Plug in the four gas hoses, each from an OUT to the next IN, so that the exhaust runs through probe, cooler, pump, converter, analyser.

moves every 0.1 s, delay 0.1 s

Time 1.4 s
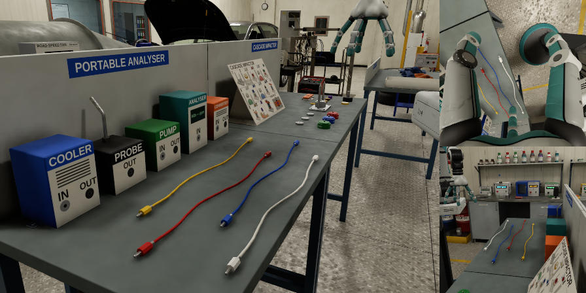C518 R612512526500600500484500401158t500410647i585472647m553573647r447573647l415472647e639416434

hold
B504500500
B515501500
B528503500
B537504500
B538503500
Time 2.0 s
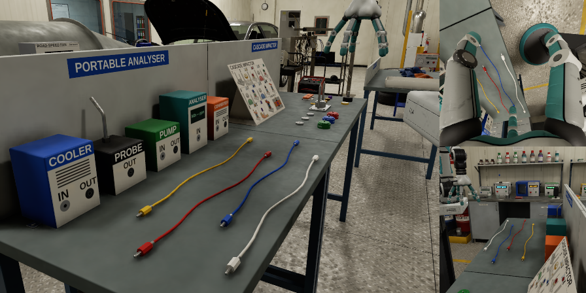C518 R601512527500600500484500401158t500410647i585472647m553573647r447573647l415472647e628416435

B533503500
B522502500
B509501500
hold
hold
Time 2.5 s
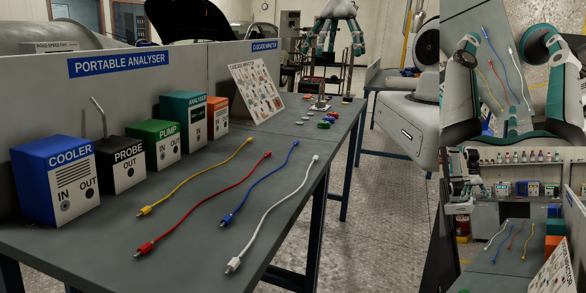C518 R590512527500600500484500401158t500410647i585472647m553573647r447573647l415472647e618416435

hold
hold
R498500500
hold
hold
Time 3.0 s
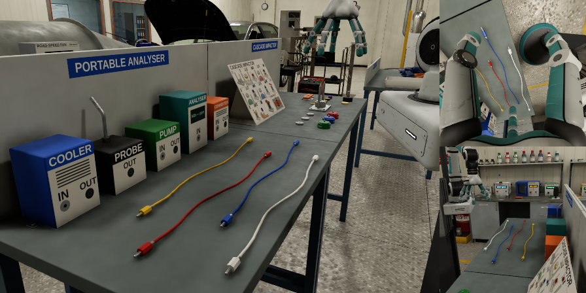C518 R591512527500600500484500401158t500410647i585472647m553573647r447573647l415472647e618416435

R499501501
R492507504t500504500i496501500m498497500r502497500l504501500
R484515509500501500500t500507500i493502500m496494500r504494500l507502500
R477522514500505500500t500510500i491503500m494492500r506492500l509503500
R472526516500510500500t500510500i491503500m494492500r506492500l509503500
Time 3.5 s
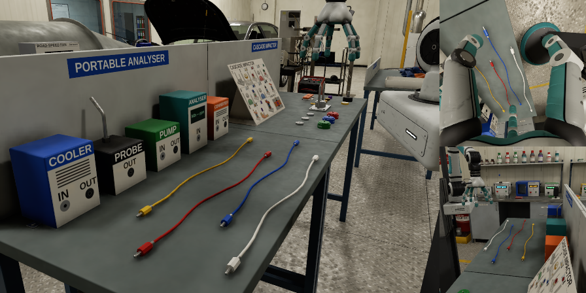C518 R586517530500600500482500402152t500416647i580474647m550568647r450568647l420474647e617416439

R475523514500514500500t500509500i490503500m494492500r506492500l510503500
R480518511501517500500t500506500i490504500m494491500r506491500l510504500
R484515509501519501500t500505500i490504500m494491500r506491500l510504500
R486514508500519501500t500505500i490504500m494491500r506491500l510503500
R486514508500519501500t500506500i490503500m493491500r507491500l510503500
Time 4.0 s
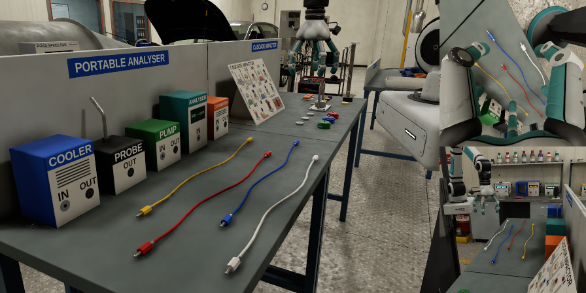C518 R574528537500600500454500411123t500428647i565479647m540555647r460555647l435479647e610419453

R485515508500519500500t500507500i489503500m493491500r507491500l511503500
R485514508500519500500t500508500i489503500m493491500r507491500l511503500
R486514507501518500500t500509500i489503500m493491500r507491500l511504500
R486514507501518500500t500509500i489504500m493491500r507491500l511504500
R486514507500519500500t500509500i489504500m493491500r507491500l511504500
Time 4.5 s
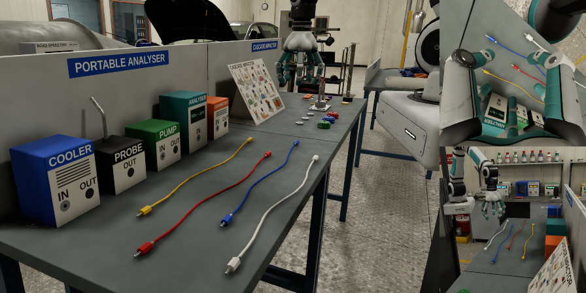C518 R566536542501600500426500433093t500440647i549484647m530542647r470542647l451484647e605423461

R486514508500519501500t500509500i489504500m493490500r507490500l511504500
R486514508500519501500t500510500i489504500m493490500r507490500l511504500
R487513507500519500500t500510500i489503500m496494500r504494500l511503500
R487513507501518500500t500511499i494502499m497495499r503495499l506502499
R487513507501518500500t500511499i496501499m497496499r503496499l504501499
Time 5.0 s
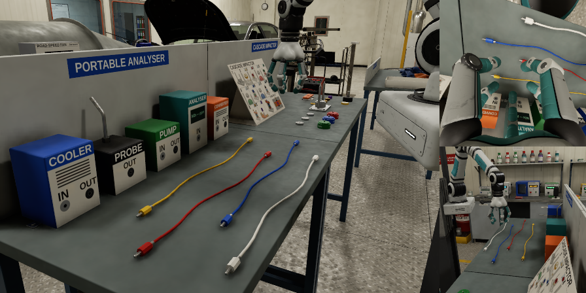C518 R558544546500600499407500464062t500455647i533489647m521529647r479529647l467489647e599428469

R487514506500519500500t500511500
R488513507500519501500t500504499i492502498m496494498r504494498l508502498
R488513507500519501500t500514494i476508489m486480489r515480489l524508489
R488513506500519500500t500502501i500500501m500500501r500500501l500500501
R488513506501518500500t500506499i496502499m497496499r503496499l504502499
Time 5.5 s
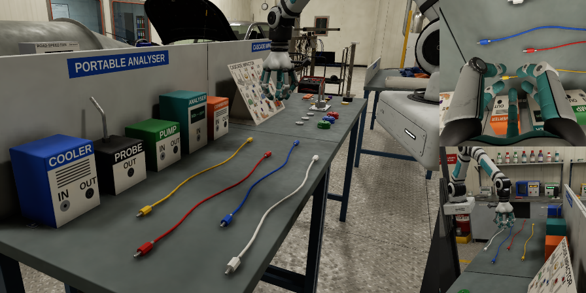C518 R550552551500600499400500500030t500471643i518494642m512516642r488516642l482494642e594433476

R489513506501518500500t500496503i513496505m507510505r492511505l487496505
R489512506500519500500
R489513506500519500500
R489512506501519501500m502503501
R489512506501519501500
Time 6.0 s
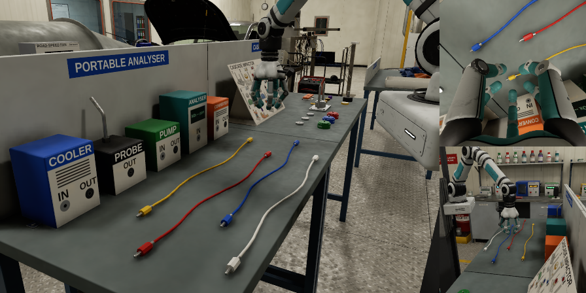C518 R544560554501600500406501535046t500468646i530491646m518525646r482526646l470491646e588440482

R490512505500518500500
R490512505500518500500
R490512505500519500500
R491512504500519501500
R492512504501519501500
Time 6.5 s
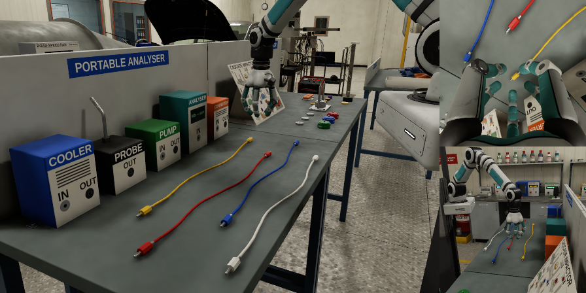C518 R537567558500600499425501566047t500468647i530490646m518525646r481526646l470490646e583446487

R492511505501519500500
R492511504500518500500
R492511504500518500500
R492511504500519500500
R493511503500519501500
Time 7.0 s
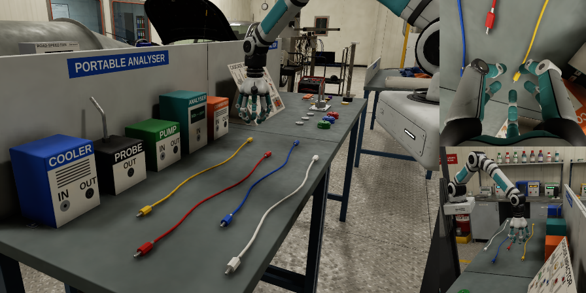C518 R533574561501600500453500588047t500468647i530490646m518525646r481526646l470490646e580453490

R494510503501518501500
R494510503501518500500
R494510502500519500500
R495510502500519500500
R496509502500518500500
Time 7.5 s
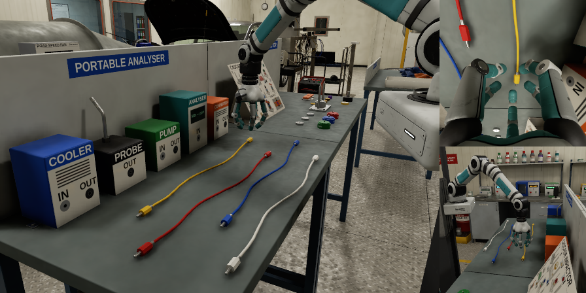C518 R529581563500600500487500599047t500468647i530490646m518525646r481526646l470490646e576459493

R497509501500518500500
R498509500500516501500
R499509500501512501500
R499508500501507500500
R500505500500503500500
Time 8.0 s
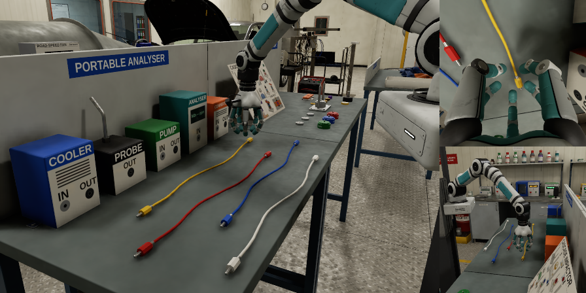C518 R527586564500600500516500599047t500468647i530490646m518525646r481526646l470490646e575464495

R501501499500501500500
hold
R500498499
R500500499
R502505498500501500500
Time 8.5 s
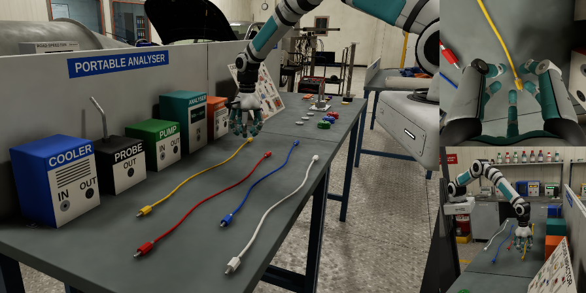C518 R527587564500600500518500598047t500468647i530490646m518525646r481526646l470490646e574465496

R503510497500502500500
R503513497500503500500
R502515497500503500500
R502514498
R501510499t500502500i499500500m499499500r501499500l501500500
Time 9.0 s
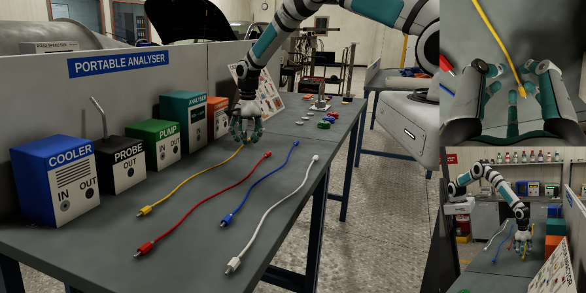C518 R528594563500600500522500598047t500468647i530490646m518525646r481526646l470490646e573468497

R501507499t500505500i496501500m497496500r503496500l504501500
R501504499t500508500i492502500m495493500r505494500l508502500
R501501499t500510500i490503500m494492500r506492500l510503500
Rt500511500i489504500m493491500r507491500l511504500
Rt500505500i493502500m497496500r506492500l507502500
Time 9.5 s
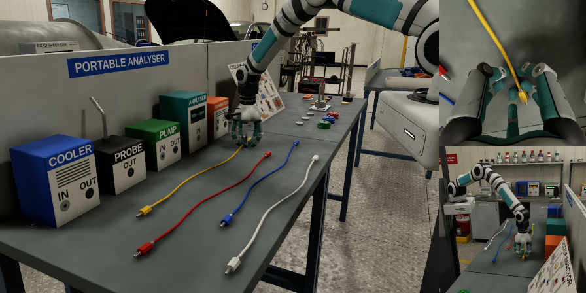C518 R528598563500600500522500598030t500478647i522493647m513519647r486520647l478493647e573471498

Rt500505500i495502500m497496500r503496500l505502500
Rt500506497i493502496m495493496r504494496l507502496
Rt500515492i481506488m487482488r511484488l519506488
Rl517506489
Rt500511494i486505492m492487491r509490492l509503495
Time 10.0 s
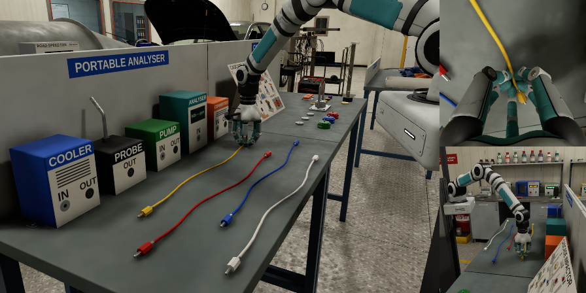C518 R528598563500600500522500598013t500485646i514495645m507512645r490511644l493497641e573471498

Rt500510495i488505493m494489493r509492494l503502499
Rt500509495i488504494
Ri489504494m495490494r508493495l502501499
Rt500508496l501501499
Ri490504495m495491495r507494496l500501500
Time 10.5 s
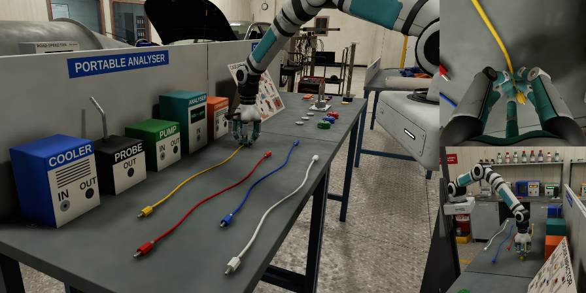C518 R528598563500600500522500598013t500485646i514495645m507512645r490510645l494498641e573471498

Rt500507496i491503495m496491495
Rm496492495r507495496
Rt500507497i491503496l500500501
R501498498i492503496l499500501
hold
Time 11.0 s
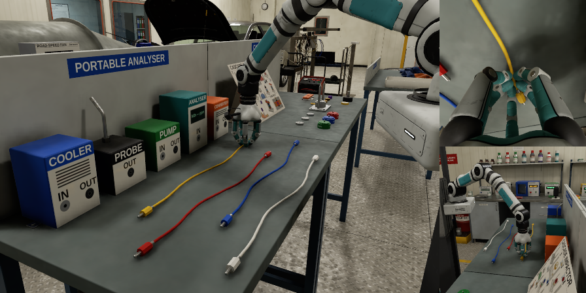C518 R528598563500600500522500598013t500485646i514495645m508512646r490510645l494498641e573471498

Rm496492496
R501498499t500506497i493502496m497493496r506496497l498500501
Ri494502497m497494497r505497498l497500502
Rt500505498
Rt500504498i495502498m498495498r505498498l497499502
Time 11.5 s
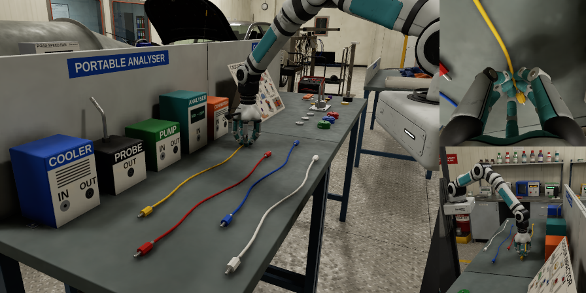C518 R528597563500600500522500598014t500485646i515495646m508513646r489510645l493497642e573471498

R501498499r504498498l497499502
R501490499501499500500t500503498i496501498m498496498r504499498l496499502
R501480500501496500500t500505498i494502497m497494497r505497498l498500501
R502477502500490500500t500511494i485504492m492487491r511490492l507503496
R504480503500486500500t500519489i475508484m486478483r517482484l517506488
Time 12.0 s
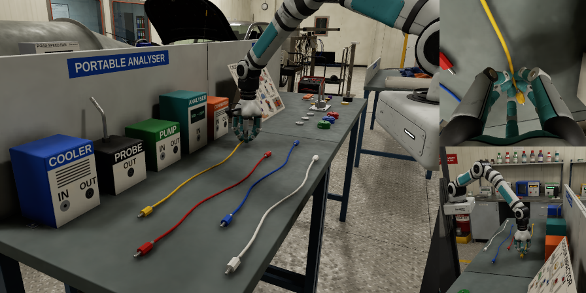C518 R528592563500600501517499599014t500485647i515496646m508513646r489510646l492497643e574468497

R504483504500483500500t500523484i470510477m482473476r520477477l522508482
R504485505501482500500t500523483i470510476r520477477
R505487507501482500500t500523484i469511476m483473476r520477477l521508482
R506489508500482500500t500522484i469511475m483473475r520477476l521508481
R506491510501482500500t500523484i468511474r521477476l522509481
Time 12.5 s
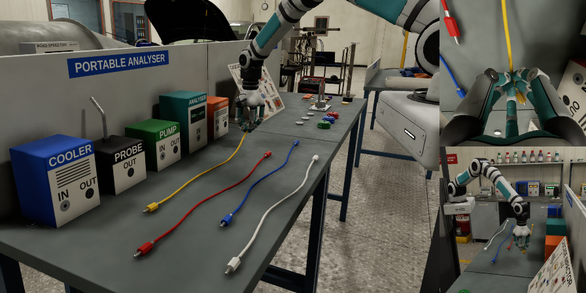C518 R530584567500600501484499599009t500488645i513495645m506511645r490508644l495497641e576463496

R506493510501482500500t500523483i468512473m482472474r521476475l522509480
R506494511501482500500t500524483i467512472m482472473r522476474l523509479
R507496511501482500500t500524482m481471472r522475473l524509478
R507499511501482500500i466512470m481471471r522475472
R506500512501482500500t500525481i465512470m481470470l525510477
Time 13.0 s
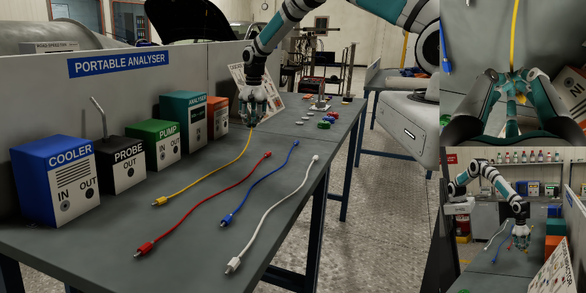C518 R533582573499600502451498587008t500489645i513495645m506511645r490508644l495497641e578464498

R506500512501482500500i465513469r523474471l525510476
R505500512501482500500t500526480i464513468m480469469r523474470l526510475
R505501510501482500500i464513467m480469467r524473469l526510474
R504502510501482500500t500526479i463513467
R502501510501482501500
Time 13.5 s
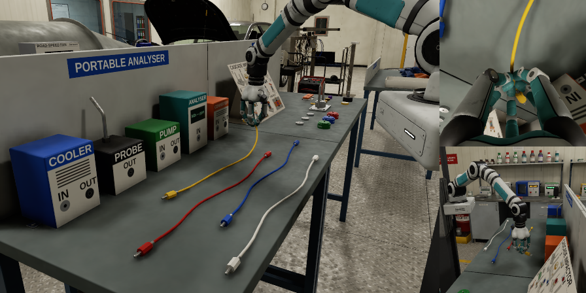C518 R536583580498600503424497565008t500489645i513495645m506511645r490507644l495497641e580468501

R501502509500482501500
R500502508500482500500
R499502507501481500500
R497502506501481501500
R495501506501482501500
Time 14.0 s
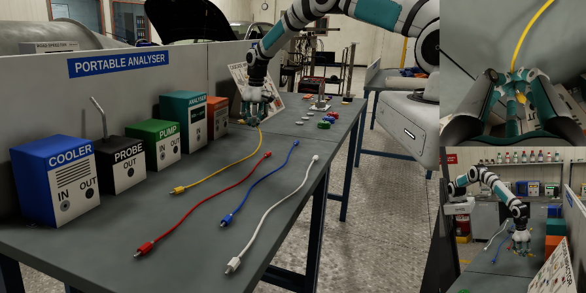C518 R535585586496600503406496535008t500489645i513495645m506511645r490507644l495497641e580474504

R493503506501486500500
R491503506500491500500
R491503504500495500500
R493502503
hold
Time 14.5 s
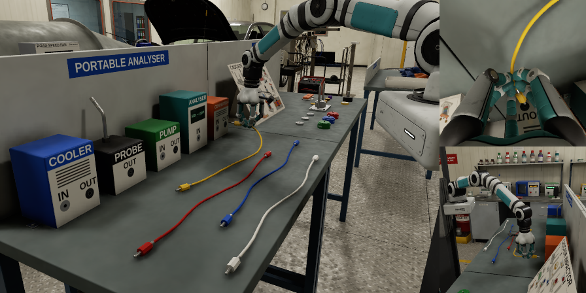C518 R530587589496600502401495516008t500489645i513495645m505511645r490507644l495497641e578482506

R500499499
hold
hold
R498499500500503500500
R496500501500506500500
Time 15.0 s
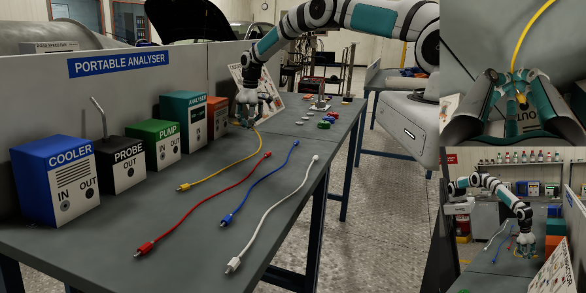C518 R529587589496600502402495518008t500489645i513495645m505511645r490507644l495497641e578484506

R495501501500506500500
R495500501500505500500
R494500501500503500500
R494501502
R496502502
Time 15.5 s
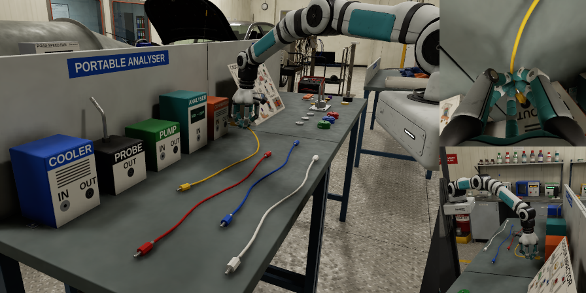C518 R526588591496600503403496526008t500489645i513495645m506511645r490507644l495497641e576488506

R497501501500500500500
R497500501
R497500500
R497499500
R497498501
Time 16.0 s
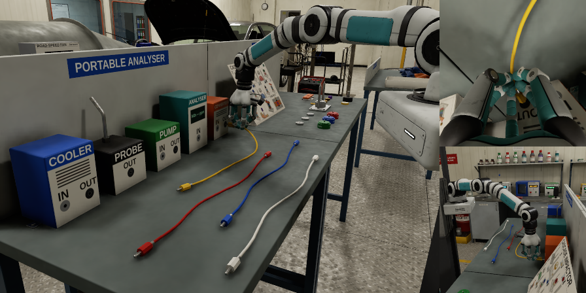C518 R524589592496600502403496526008t500489645i513495645m506511645r490507644l495497641e575494506

R498498501
R498498500
hold
R499498500m480469468
hold
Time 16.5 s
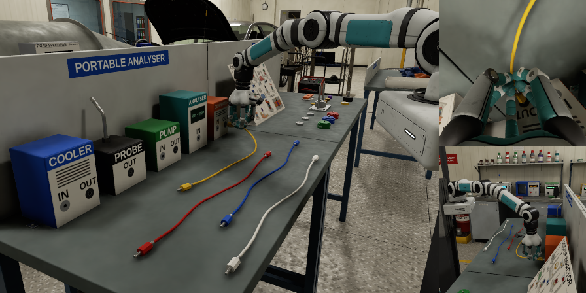C518 R523589592496600502403496526007t500489645i513494645m505511644r490505644l495497641e575497507

hold
hold
R496499500502500503500
R493499501504500507500
R492498503505500508500t500527479
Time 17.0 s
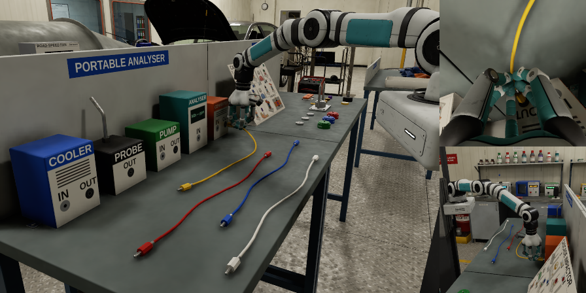C518 R522590593494600504404493526007t500488645i513494645m505510644r490505643l495497641e575496507

R493498503506500508500
R492498503506500508500l526511474
R490497504506500508500i463514466
R488496506
R487495506502500503500
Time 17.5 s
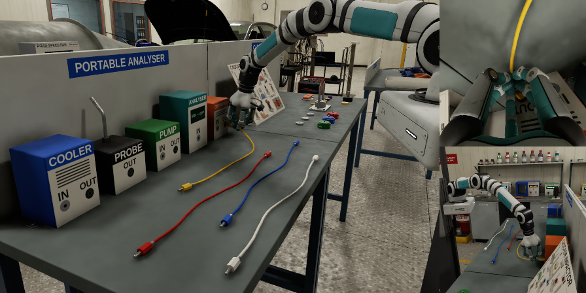C518 R520590594481598512405479525006t500487646i514493646m505508644r490503643l496495641e577487506

R488496505l526513474
R492496504
R496496501r523478471
R500496499
R504497497
